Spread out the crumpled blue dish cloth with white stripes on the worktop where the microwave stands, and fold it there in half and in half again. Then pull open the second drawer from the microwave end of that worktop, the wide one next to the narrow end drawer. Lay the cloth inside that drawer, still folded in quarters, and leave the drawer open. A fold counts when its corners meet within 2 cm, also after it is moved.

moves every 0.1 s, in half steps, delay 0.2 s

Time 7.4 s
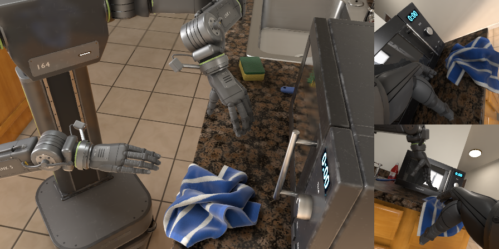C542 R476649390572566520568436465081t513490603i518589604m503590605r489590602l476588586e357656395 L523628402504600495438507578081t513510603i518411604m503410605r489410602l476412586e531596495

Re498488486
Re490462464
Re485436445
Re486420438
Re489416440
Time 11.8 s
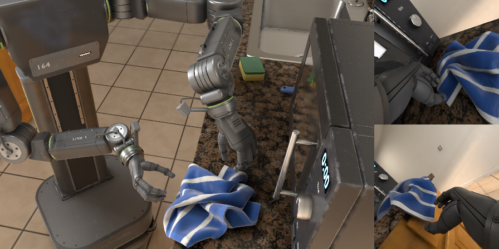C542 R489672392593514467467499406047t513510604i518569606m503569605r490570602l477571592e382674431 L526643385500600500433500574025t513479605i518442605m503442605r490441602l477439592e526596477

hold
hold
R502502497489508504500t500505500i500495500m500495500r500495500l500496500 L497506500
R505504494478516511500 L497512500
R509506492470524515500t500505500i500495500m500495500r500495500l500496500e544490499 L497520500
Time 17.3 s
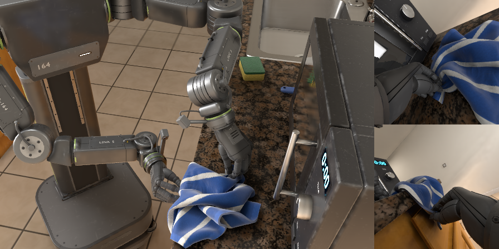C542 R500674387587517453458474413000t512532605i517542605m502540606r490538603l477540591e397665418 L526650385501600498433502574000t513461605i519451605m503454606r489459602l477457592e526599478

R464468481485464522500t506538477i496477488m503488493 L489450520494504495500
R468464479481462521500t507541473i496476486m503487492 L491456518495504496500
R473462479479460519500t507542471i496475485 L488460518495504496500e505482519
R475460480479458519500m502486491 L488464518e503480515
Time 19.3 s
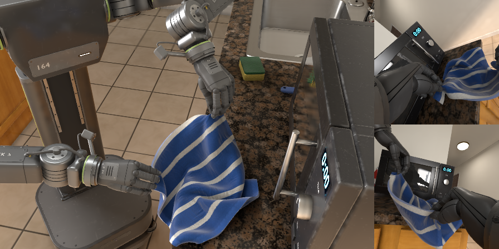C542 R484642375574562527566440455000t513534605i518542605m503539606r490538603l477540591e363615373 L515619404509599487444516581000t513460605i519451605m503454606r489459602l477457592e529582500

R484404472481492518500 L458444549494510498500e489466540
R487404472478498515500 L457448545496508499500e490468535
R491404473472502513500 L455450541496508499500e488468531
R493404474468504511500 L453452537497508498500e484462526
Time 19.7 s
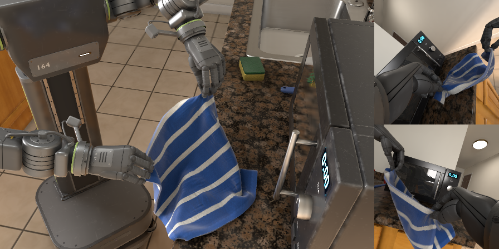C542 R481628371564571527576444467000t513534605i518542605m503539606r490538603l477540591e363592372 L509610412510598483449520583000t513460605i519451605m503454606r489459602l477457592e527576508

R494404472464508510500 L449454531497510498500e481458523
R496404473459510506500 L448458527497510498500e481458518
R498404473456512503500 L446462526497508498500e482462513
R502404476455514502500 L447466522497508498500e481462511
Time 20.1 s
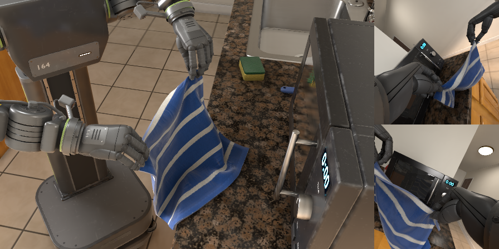C542 R480614366561578513579444475000t513534605i518542605m503539606r490538603l477540591e364574377 L502603417511597480453522585000t513460605i519451605m503454606r489459602l477457592e525570512

R502416478460512499500 L454472519e483466509
R501442486473508499500 Le488474506
L484490508500502500500
R498488496493502499500
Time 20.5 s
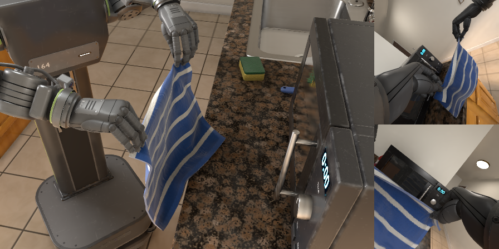C542 R481600362560579492578439483000t513534605i518542605m503539606r490538603l477540591e365561383 L494598420511597478456524587000t513460604i519451605m503454606r489459602l477457592e522565513

hold
hold
L498498503
hold
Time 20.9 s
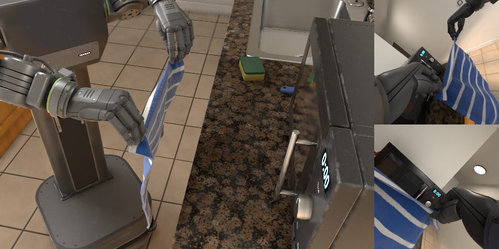C542 R481598361560579488577438485000t513534605i518542605m503539606r490538603l477540591e366559384 L493598420511597478457524587000t513460604i519450605m503454606r489459602l477457592e522564513

hold
hold
hold
hold
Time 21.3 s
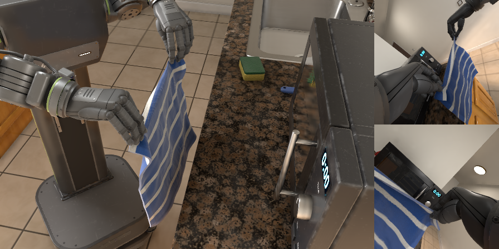C542 R481597361560579487577438485000t513534605i518542605m503539606r490538603l477540591e366559384 L493597421511597478457524587000t513460604i519450605m503454606r489459602l477457592e522564513

hold
hold
hold
hold
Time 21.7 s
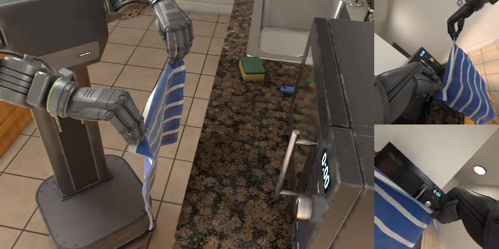C542 R481597361560579487577438485000t513534605i518542605m503539606r490538603l477540591e366559384 L493598421511597478457524587000t513460604i519450605m503454606r489459602l477457592e522564513

hold
hold
hold
hold
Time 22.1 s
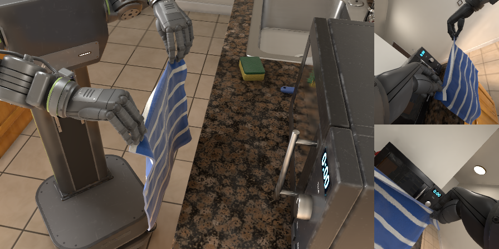C542 R481597361560579487577438485000t513534605i518542605m503539606r490538603l477540591e366559384 L493598421511597478457524587000t513460604i519450605m503454606r489459602l477457592e522564513

hold
hold
hold
hold
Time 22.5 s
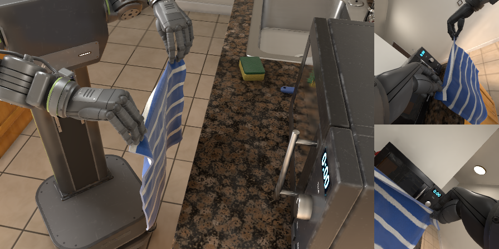C542 R481597361560579487577438485000t513534605i518542605m503539606r490538603l477540591e366559384 L493598421511597478457524587000t513460604i519450605m503454606r489459602l477457592e522564513

hold
hold
hold
hold
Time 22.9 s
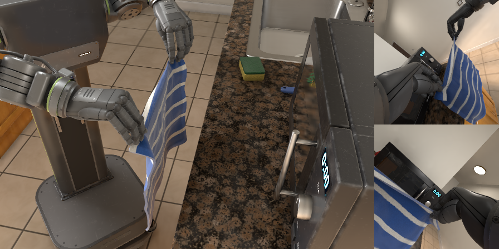C542 R481597361560579487577438485000t513534605i518542605m503539606r490538603l477540591e366559384 L493598421511597478457524587000t513460604i519450605m503454606r489459602l477457592e522564513

hold
hold
hold
hold
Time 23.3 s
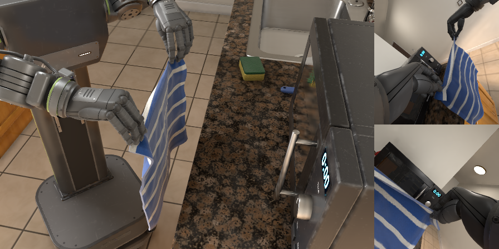C542 R481597361560579487577438485000t513534605i518542605m503539606r490538603l477540591e366559384 L493598421511597478457524587000t513460604i519450605m503454606r489459602l477457592e522564513

hold
hold
hold
hold
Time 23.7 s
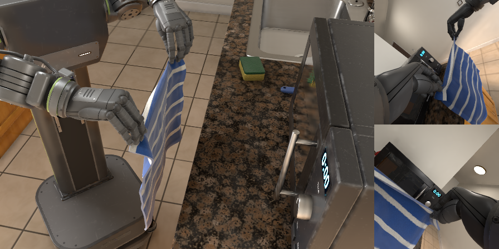C542 R481597361560579487577438485000t513534605i518542605m503539606r490538603l477540591e366559384 L493598421511597478457524587000t513460604i519450605m503454606r489459602l477457592e522564513

hold
hold
hold
hold
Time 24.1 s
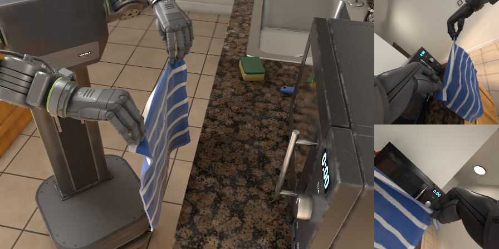C542 R481597361560579487577438485000t513534605i518542605m503539606r490538603l477540591e366559384 L493598421511597478457524587000t513460604i519450605m503454606r489459602l477457592e522564513

hold
hold
hold
hold
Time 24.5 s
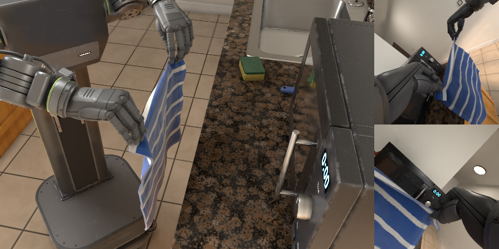C542 R481597361560579487577438485000t513534605i518542605m503539606r490538603l477540591e366559384 L493598421511597478457524587000t513460604i519450605m503454606r489459602l477457592e522564513

hold
hold
hold
hold
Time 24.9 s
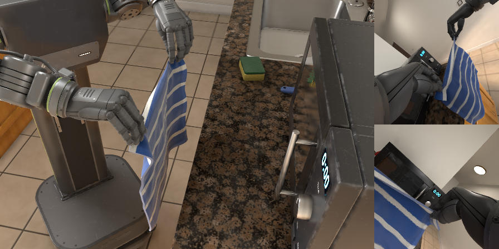C542 R481597361560579487577438485000t513534605i518542605m503539606r490538603l477540591e366559384 L493598421511597478457524587000t513460604i519450605m503454606r489459602l477457592e522564513

R500522510502500501500 L500520510503512502500
R501544518500498503500 L501542518507524503500
R506562525502496504500 L507560526510532503500
R510570526 L513570528512532504500
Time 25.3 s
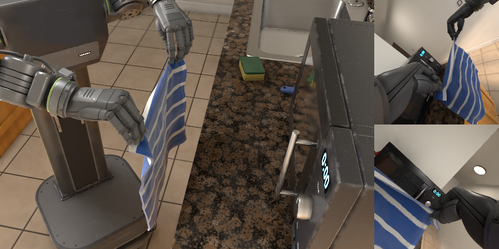C542 R481598361560579487577438485000t513534605i518542605m503539606r490538603l477540591e366559384 L493598421511597478458524587000t513460604i519450605m503454606r489459602l477457592e522564514

R516572525500496503500 L519572528510530503500
R520576526500496503500 L522574527510526503500
R524576524 L527576527509522502500
R528578525500498503500 L530578527506516502500
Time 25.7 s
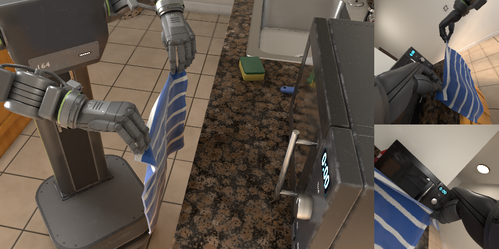C542 R483609365559580489579440486000t513534605i518542605m503539606r490538603l477540591e369565381 L495609425505598483474518595000t513460604i519450605m503454606r489459602l477457592e526576521

R533580526 L536580526t506460472
R538582526 L540584527
R545588523e562560486 L547588527500500500500
R555592521e570568489 L554592525498496499500
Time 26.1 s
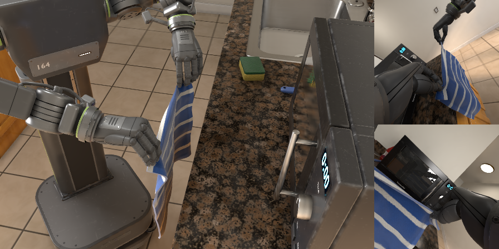C542 R488621369558581489580441487000t513534605i518542605m503539606r490538603l477540591e376571378 L500621428502599486481515597000t514459604i519450605m503454606r489459602l477457592e527586527

R563592520e579574494 L564590523497494498500
R570586518e580576500 L572586522497490498500
R577572516e583572508 L579574520494488498500
R582560512e584566516 L586560517493484497500
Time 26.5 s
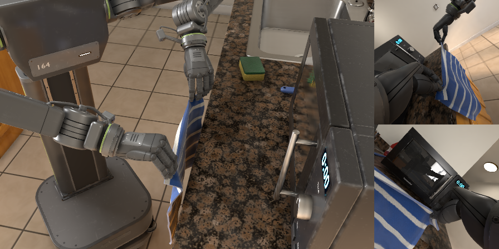C542 R497635372558581490580442487000t513534605i518542605m503539606r490538603l477540591e387581377 L508635432503599484480516597000t513459604i519450605m503454606r489459602l477457592e526595534

R593546505501504496500e594564527 L597546511489478494500
R604536498499506494500 L608538502486472492500
R613528490499508492500 L616530493482464491500
R614524486497510490500 L618524487480460489500
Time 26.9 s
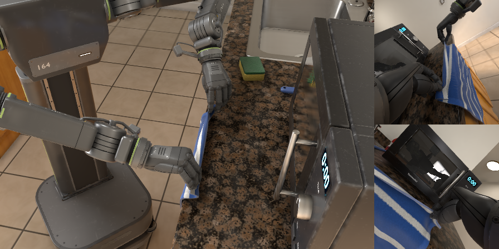C542 R508643373558581490580441487000t513534605i518542605m503539606r490538603l477540591e397588379 L520643433505598481473520594000t513459604i519450605m503454606r489459602l477457592e525599538

R606518482499512489500 L609520485482458491500
R595514484497514490500e584590567 L599516485485460490500
R578512486497516490500 L584512488488464493500
R564510487499518492500 L570508489494466495500
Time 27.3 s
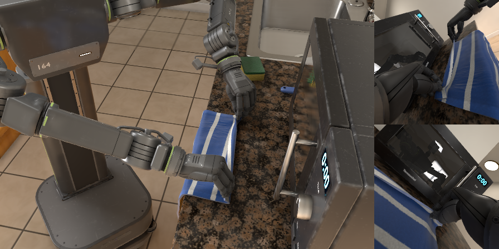C542 R526647372560579487577438484000t513534605i518542605m503539606r490538603l477540591e412600386 L538647431513596474457529585000t513459604i519450605m503454606r489459602l477457592e525600537

R552508490499520492500 L559506491497470498500
R539506493498520493500 L546504491500472497500
R524504496 L531502494
L515500497501488498500
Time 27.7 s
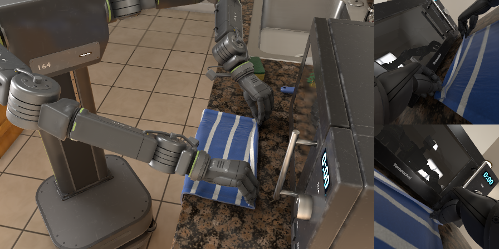C542 R539649369562576480572434477000t513534605i518542605m503539606r490538603l477540591e425612400 L551649429521594472441534573000t513459604i519450605m503454607r489459602l477457592e527599531

hold
hold
hold
hold
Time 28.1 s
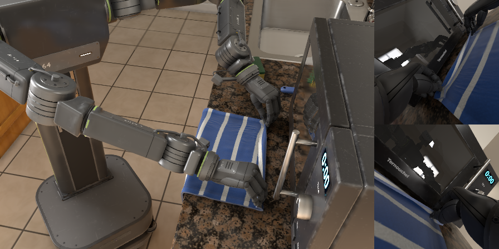C542 R542650368562575476570433475000t513534605i518542605m503539606r490538603l477540591e428614404 L554650428523594474437534570000t513459604i519450605m503454607r489459602l477457592e528598529

hold
hold
hold
L498498503
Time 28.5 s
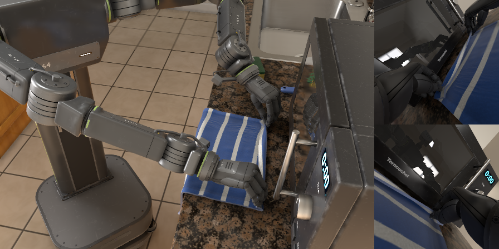C542 R542650368562574476570433474000t513534605i518542605m503539606r490538603l477540591e428614404 L554650428523594474437534569000t513459604i519450605m503454607r489459602l477457592e528598529

hold
hold
hold
hold
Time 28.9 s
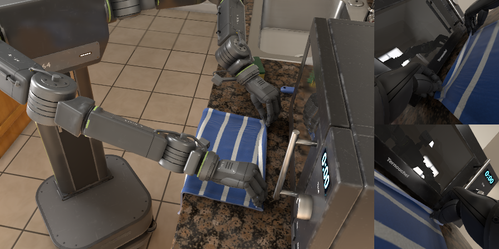C542 R542650368562574476570433474000t513534605i518542605m503539606r490538603l477540591e428614404 L554650428523594474437534569000t514459604i520450605m503454607r489459602l477457592e528598530

hold
hold
hold
hold
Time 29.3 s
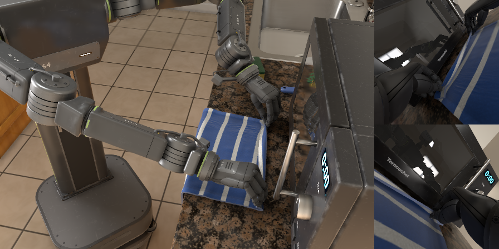C542 R542650368562574476570433474000t513534605i518542605m503539606r490538603l477540591e428614404 L554650428523594474437534569000t514459604i520450605m503454607r489459602l477457592e528598530

R494496501 Lt506463474i497520490m501514492l499499500
R494494501 L499496502t503479488i497511495m501506495r500494501l499495500
R494492501e499508502 L499494502t500506499i498498499m500494498r500490500l499486501
L499492502t499520500i499492500m499488499r500486500l500485500
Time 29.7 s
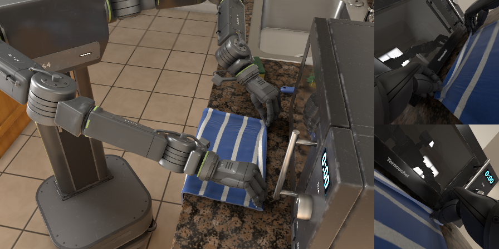C542 R542650368562574476570433474000t513534605i518542605m503539606r490538603l477540591e428614404 L554650428523594474437534569000t514459604i519450605m504454607r489458602l477457592e528598530

R494492501 L497490500t500523500i499491501m499488499r500491500
L496488502t499520500m500492500r500492500l501494499
R495494503 L494482501498502499500t499508500i500498500m500497500r500495500
R495492503 L493474502498504499500
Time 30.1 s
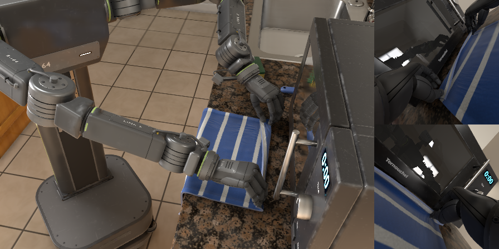C542 R542649368562574476570433474000t513534605i518542605m503539606r490538603l477540591e428614403 L555649428523594475437534569022t513477604i518442605m503442605r489445602l476442592e528598530

L490464503497506498500t500498500m500501500l500499500
L485458503495510496500
L475464503495514496500
R496496502 L462476500494518495500
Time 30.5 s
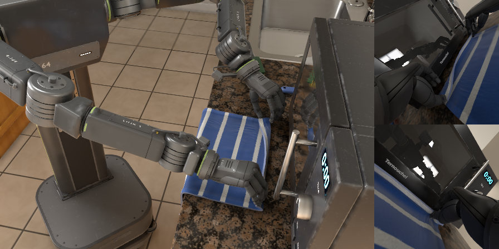C542 R542648368562574476570433474000t513534605i518542605m503539606r490538603l477540591e427613403 L554646428523594473438535570028t512481604i518441605m503441605r489441602l477440592e527598531

L435492492494522495500
L408504480492524494500
L384512472494526495500
L377518468493526497500
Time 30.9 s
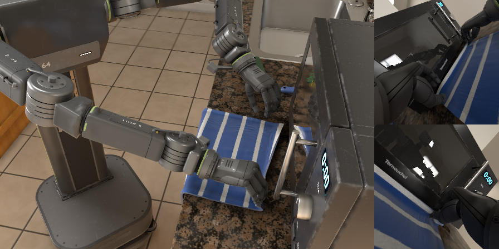C542 R542648368562574476570433474000t513534605i518542605m503539606r490538603l477540591e427613403 L548642428523592468446539575026t513480604i518441605m503442605r489441602l477439592e526599534

L390520474494522498500
L413524481494518498500
L439526490
L463528496
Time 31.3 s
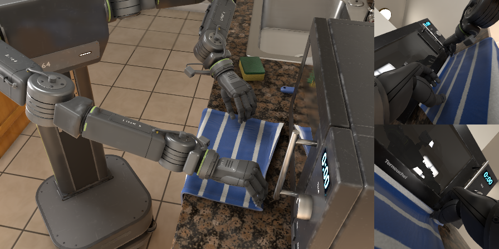C542 R542648368562574476570433474000t513534605i518542605m503539606r490538603l477540591e427613403 L530644423521590462457543579026t513480604i518441605m503442605r489441602l477439592e528599530

L480530499
L489530501
L493522502
hold
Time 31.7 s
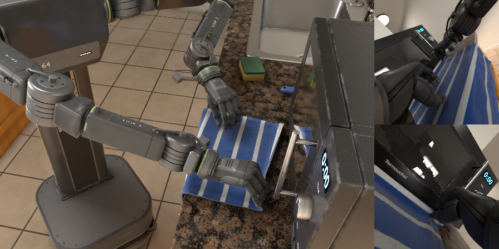C542 R542648368562574476570433474000t513534605i518542605m503539606r490538603l477540591e428613403 L525649422520590460460544580026t513480604i518441605m503442605r489441602l477439592e528600528

Lt500503501
L498506499t501505502
hold
Lt501507502
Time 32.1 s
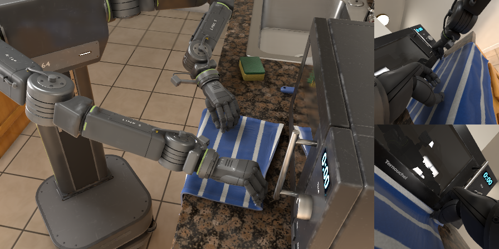C542 R541648368562574476570433474000t513534605i518542605m503539606r490538603l477540591e428613403 L524650422520590460460544580022t512475603i518441605m503442605r489441602l477439592e528600528

Lt501508502
Lt501510502
R496498502 Lt502510502
Lt502511502
Lt502512502
Lt502513502
hold
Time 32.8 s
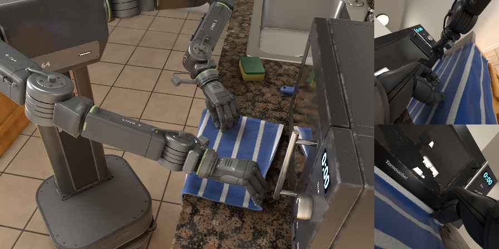C542 R541648369562574476570433475000t513534605i518542605m503539606r490538603l477540591e427613403 L524650422520590460460544580022t512476604i518441605m503442605r489441602l477439592e528600528

Lt502514502
Lt503515502
hold
Rt505537477i497478488m501489493r500501500l499501501e499510502 Lt503516502
R496498502t502520490i499491495m500500497r499507500l498506501 Lt503517502
Rt500498498i500508499m500510499r499515500l500513501
Rt499489500i499511500m500515500r500513500l500516500 Lt503518501
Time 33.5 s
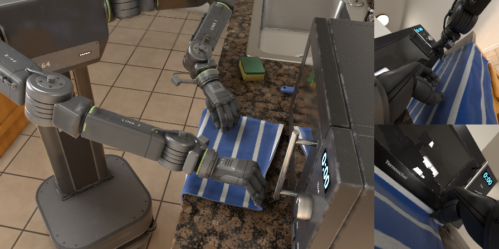C542 R541648369562574476570433474000t513534605i519542606m504540606r489540602l476542592e427614402 L524650422520590460460544580023t512477604i518441605m503442605r489441602l477439592e528600528

Rt499486501i498513500m500515500r501507499l501511500
Rr501506500l501506499 Lt503519501
Rt500496500i500504500m500503500
Lt503519501
